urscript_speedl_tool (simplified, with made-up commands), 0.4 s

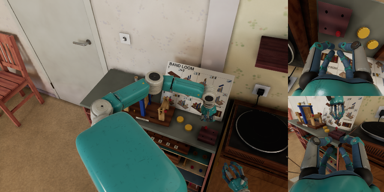R 332 1013 472, -19 6 98, 70 71 9, 29, tips 0 -21 123, 21 0 123, 0 21 123, -21 0 123. L 290 1007 759, 9 100 1, -86 8 -50, 17, tips 0 17 121, 13 0 119, 0 -13 120, -12 0 120. Base. Camera 1125, -6 72 69, 100 8 0

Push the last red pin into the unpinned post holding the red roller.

right: speedl(in_tool([0.000, 0.000, 0.000, 0.00, 0.00, 0.00]), a=5)
right: rq_move(196)
right: set_thumb([0.000, 0.000, 0.000])
right: set_index([0.000, 0.000, 0.000])
right: set_middle([0.000, 0.000, 0.000])
right: set_ring([0.000, 0.000, 0.000])
left: speedl(in_tool([0.003, 0.036, 0.057, -0.18, -0.04, 0.37]), a=5)
left: rq_move(191)
left: set_thumb([0.000, 0.000, 0.000])
left: set_index([0.000, 0.000, 0.000])
left: set_middle([0.000, 0.000, 0.000])
left: set_ring([0.000, 0.000, 0.000])
set_base([0.000, 0.000, 0.000])
